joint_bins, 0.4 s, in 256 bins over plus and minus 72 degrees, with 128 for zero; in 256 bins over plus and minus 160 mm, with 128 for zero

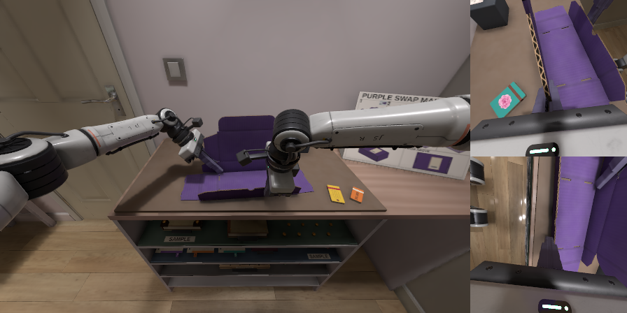R joints 110 28 -107 107 -92 74 -11, 488 -91 61, 29 -1 -96, 96 0 29, 0. L joints 90 24 -99 51 -50 67 -72, 626 79 35, 4 -61 -79, -100 -3 -3, 4. Torso joints 251. Base. Camera 157 3 436, 81 2 -59, 3 -100 0

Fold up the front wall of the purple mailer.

124 124 128 115 133 128 117 0 128 126 128 126 128 130 128 0 128 128 128 128
